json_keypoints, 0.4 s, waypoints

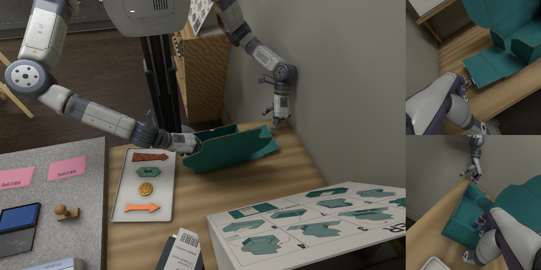R 472 56 47, 0 21 -98, 3 98 21, 35, tips 15 12 124, 15 81 125, 6 43 74, -10 40 67, -21 39 60. L 385 425 16, -5 -19 -98, -100 6 4, 70, tips 15 12 123, 16 -102 125, 6 -43 74, -10 -40 66, -21 -39 60. Base. Camera 899 -7 747, -57 15 -81, 23 97 2
{"right": {"points": [471.1, 31.4, 164.4, 470.8, 29.4, 41.4, 472.2, 83.0, 52.7], "thumb": [15.1, 12.3, 124.1], "index": [14.7, 81.1, 125.0], "middle": [5.9, 43.1, 73.6], "ring": [-9.7, 40.0, 66.6], "little": [-21.1, 39.3, 59.9]}, "left": {"points": [390.9, 447.2, 133.4, 340.7, 427.2, 17.2, 430.2, 422.0, 14.0], "thumb": [14.9, 11.9, 123.1], "index": [15.5, -102.1, 124.9], "middle": [6.4, -43.5, 73.9], "ring": [-9.6, -40.0, 66.0], "little": [-21.2, -38.7, 59.8]}, "base": [0.0, 0.0, 0.000]}

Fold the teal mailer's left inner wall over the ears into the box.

{"right": {"points": [470.4, 30.7, 160.2, 470.7, 28.8, 37.1, 471.7, 82.2, 48.4], "thumb": [15.0, 12.1, 124.1], "index": [14.7, 81.0, 125.0], "middle": [5.9, 43.1, 75.1], "ring": [-9.7, 39.9, 66.5], "little": [-21.6, 39.3, 59.1]}, "left": {"points": [390.7, 446.9, 130.4, 339.7, 427.3, 14.1, 431.3, 421.9, 11.1], "thumb": [15.0, 11.9, 123.2], "index": [14.5, -107.2, 123.9], "middle": [6.4, -43.5, 73.4], "ring": [-9.7, -39.9, 66.0], "little": [-20.9, -38.8, 59.9]}, "base": [0.0, 0.1, 0.000]}
